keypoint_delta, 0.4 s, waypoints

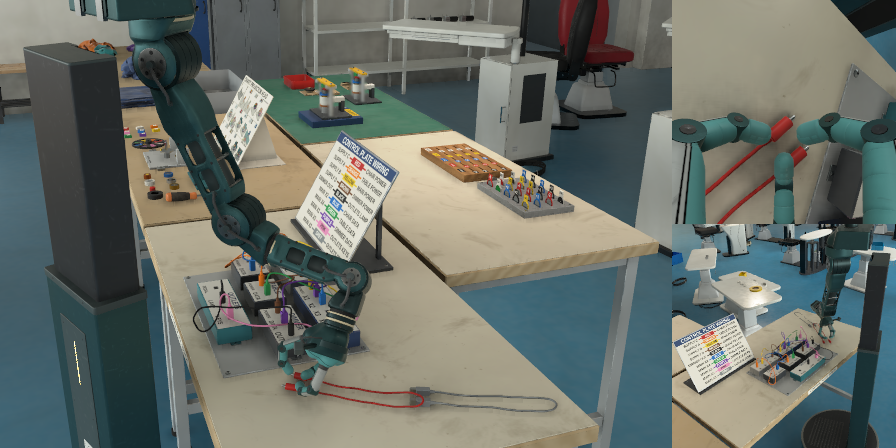R -81 898 1382, -56 82 14, -18 -29 94, 27, tips 0 -22 136, 19 11 136, -19 11 136. Base. Camera 1744, 0 37 93, 100 0 0

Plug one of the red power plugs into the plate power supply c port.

R501520502499500501500502493t500501500i499500500m501499500 B500500500
